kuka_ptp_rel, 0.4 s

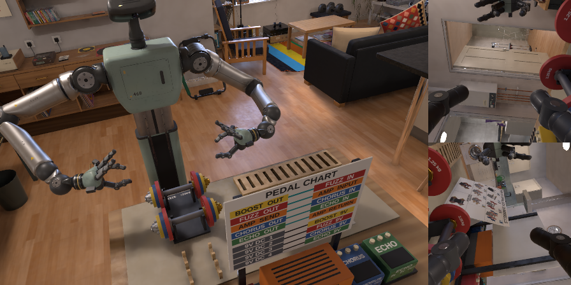R joints 21 81 -59 114 5 49 61, 423 -182 269, 20 98 1, 12 -4 99, 58, tips 0 -39 145, 23 103 129, 0 37 147, -23 101 131. L joints -9 54 2 109 -52 47 34, 434 193 282, 18 -98 3, 0 -3 -100, 59, tips 0 39 145, 23 -103 129, 0 -38 147, -23 -103 129. Torso joints 840. Base. Camera 1319 -76 980, -78 22 -59, 33 94 -8

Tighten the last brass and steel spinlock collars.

R: PTP_REL {A1 1.23, A2 0.18, A3 1.17, A4 0.58, A5 0.52, A6 0.13, A7 -3.62}
R: GRIP(58.1)
L: PTP_REL {A1 0.52, A2 -0.01, A3 0.22, A4 0.24, A5 0.14, A6 0.08, A7 0.02}
